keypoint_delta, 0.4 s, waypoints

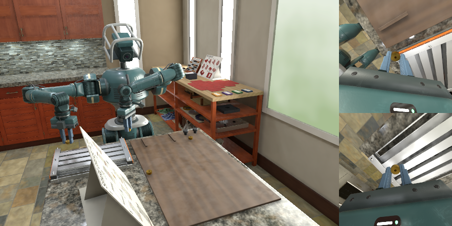R -509 510 1105, 0 100 0, 100 0 -5, 24. L -237 511 1238, 0 100 0, -35 0 -94, 24. Base. Camera 1524, -1 33 94, 100 3 0

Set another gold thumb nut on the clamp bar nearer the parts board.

R436515511521500494472500509 L441516505509500522489500481
